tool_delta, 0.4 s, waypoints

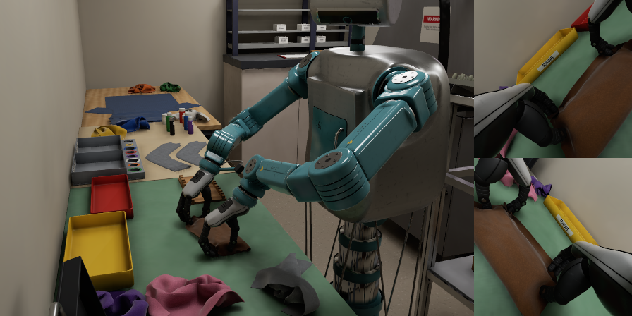R -117 574 1225, 1 100 1, -79 2 -62, 32, tips 15 24 124, 21 71 125, 4 72 125. L -42 574 1044, 2 100 1, 96 -2 29, 33, tips 15 -24 124, 21 -71 125, 4 -72 125. Base. Camera 589, 0 31 95, 100 0 0

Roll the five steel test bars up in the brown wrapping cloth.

R499498503501500499479t501514497i500490498m500494499 L500501501500500500478t501486497i500511498m500507498 B500500500
